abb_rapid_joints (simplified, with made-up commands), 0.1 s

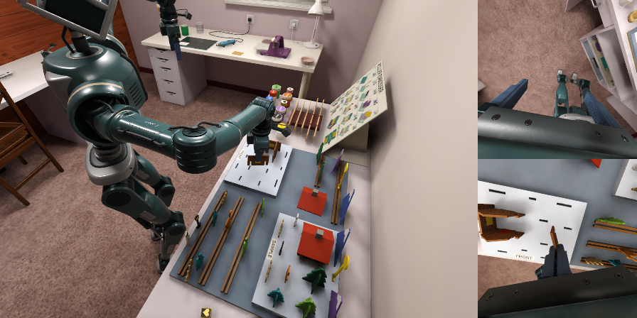R joints 103 58 -112 97 -84 79 58, 473 -324 1000, -1 0 -100, -37 -93 0, 2. L joints -19 129 42 121 130 -85 50, 338 244 1200, 0 0 -100, 0 -100 0, 110. Torso joints 458. Base. Camera 161 -849 1601, 29 64 -71, 91 -41 0
T_ROB_R: MoveAbsJ [103.2,58.3,-112.2,96.6,-84.1,78.7,58.4], v10, fine, tool0;
T_ROB_R: g_MoveTo 2.4;
T_ROB_L: MoveAbsJ [-19.1,129.0,42.0,120.5,129.8,-84.9,49.5], v10, fine, tool0;
T_ROB_L: g_MoveTo 110.0;
Set_torso [458.2];
Set_base [0.0,0.0,0.0];

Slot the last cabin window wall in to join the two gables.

T_ROB_R: MoveAbsJ [100.7,48.6,-110.9,87.6,-82.5,77.6,70.3], v400, fine, tool0;
T_ROB_R: g_MoveTo 0.4;
T_ROB_L: MoveAbsJ [-19.1,129.0,42.0,120.4,129.8,-84.9,49.5], v10, fine, tool0;
Set_base [-0.1,-0.1,0.0];
